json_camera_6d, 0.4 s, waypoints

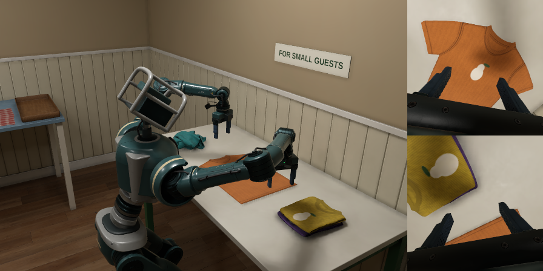R 314 194 1449, 0 92 39, -98 8 -20, 86. L 94 -10 1806, 0 92 38, 66 -28 69, 86. Base. Camera 874, 0 -92 -38
{"right": {"position": [0.314, 0.194, 1.449], "rotation": [0.220, 0.378, -0.899, -0.975, 0.081, -0.205], "gripper": 0.086}, "left": {"position": [0.094, -0.010, 1.806], "rotation": [-0.747, -0.255, 0.614, 0.665, -0.284, 0.691], "gripper": 0.086}, "base": [0.000, 0.000, 0.000]}

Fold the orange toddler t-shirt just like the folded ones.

{"right": {"position": [0.295, 0.195, 1.476], "rotation": [-0.360, 0.362, -0.860, -0.933, -0.140, 0.331], "gripper": 0.079}, "left": {"position": [0.083, 0.009, 1.822], "rotation": [-0.991, -0.053, 0.125, 0.136, -0.376, 0.917], "gripper": 0.079}, "base": [0.000, 0.000, 0.000]}
